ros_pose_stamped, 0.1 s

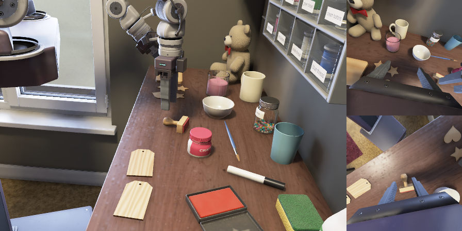R 452 -136 80, 2 -2 -100, 60 80 0, 50. L 517 40 127, 67 -23 -71, -32 -95 1, 88. Camera 195 -921 461, 29 84 -46, 95 -30 6
right_pose: {position: {x: 0.4522, y: -0.1362, z: 0.0802}, orientation: {x: 0.317, y: 0.948, z: -0.008, w: 0.015}}
right_gripper: {position: 0.0498}
left_pose: {position: {x: 0.5166, y: 0.0402, z: 0.1273}, orientation: {x: 0.912, y: -0.148, z: 0.377, w: 0.067}}
left_gripper: {position: 0.0885}

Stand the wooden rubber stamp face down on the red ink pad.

right_pose: {position: {x: 0.4513, y: -0.1367, z: 0.0683}, orientation: {x: 0.316, y: 0.948, z: -0.006, w: 0.017}}
left_pose: {position: {x: 0.5171, y: 0.0406, z: 0.1270}, orientation: {x: 0.913, y: -0.143, z: 0.376, w: 0.065}}
